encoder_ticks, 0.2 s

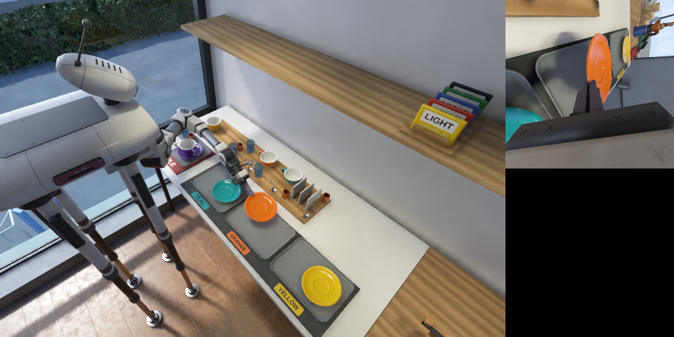R joints -45 84 105 135 105 30 89, 538 -308 110, -1 -81 -59, 0 -59 81, 3. Torso joints 634. Base. Camera 17 -912 1123, 46 52 -72, 75 -66 1
1531,3003,3239,3586,3247,2389,3059,3,634,0,0,2048

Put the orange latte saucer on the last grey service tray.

1640,2987,3244,3521,3211,2375,3113,0,634,0,0,2048
